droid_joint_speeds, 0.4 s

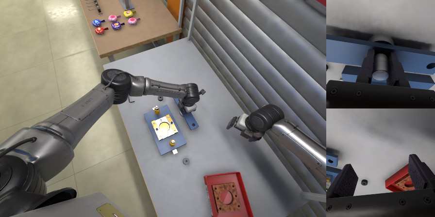R joints 76 34 -100 90 78 -73 59, 541 -166 170, 0 0 -100, 0 -100 0, 94. L joints 61 20 -93 70 68 -70 22, 554 105 54, 0 0 -100, -54 -84 0, 25. Torso joints 453. Base. Head 33 66. Camera 210 32 799, 34 22 -91, 54 -84 0

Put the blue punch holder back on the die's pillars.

[0.00, -0.01, 0.00, -0.02, 0.00, 0.00, -0.01, 0.00, 0.08, 0.06, 0.04, 0.14, 0.03, -0.11, 0.05, 1.00, 0.001, 0.000, 0.000, 0.000, 0.00, 0.00]
